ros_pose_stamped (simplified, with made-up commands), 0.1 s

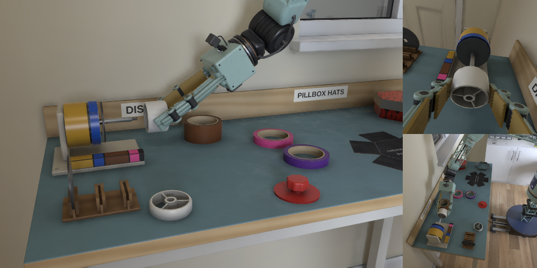R 916 489 86, 0 83 -56, 100 0 0, 73. Camera 52 663 350, 90 -28 -34, -30 -95 0
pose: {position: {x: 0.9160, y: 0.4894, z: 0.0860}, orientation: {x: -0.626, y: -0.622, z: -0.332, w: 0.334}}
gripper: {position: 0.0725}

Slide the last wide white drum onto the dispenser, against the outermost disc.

pose: {position: {x: 0.9156, y: 0.4933, z: 0.0853}, orientation: {x: -0.626, y: -0.623, z: -0.331, w: 0.333}}
gripper: {position: 0.0622}
